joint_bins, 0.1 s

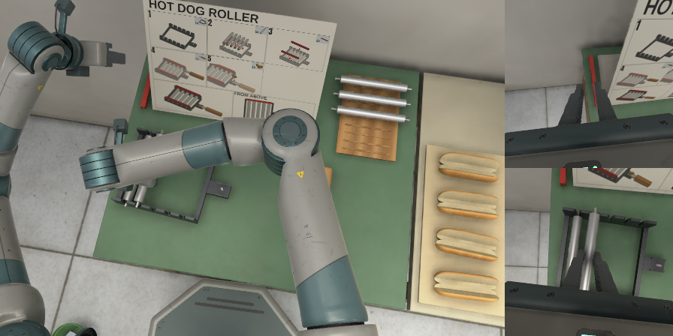R joints 85 -12 -95 97 -112 95 117, 485 200 909, 31 -4 -95, -13 -99 0, 21. L joints 54 39 -28 106 -125 101 38, 706 301 1015, 47 -16 -87, -2 -99 17, 23. Torso joints 702. Base. Camera 208 -88 1911, 29 4 -96, 13 -99 -1

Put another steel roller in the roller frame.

126 128 126 127 126 127 128 22 128 128 128 128 128 128 128 46 128 128 128 128
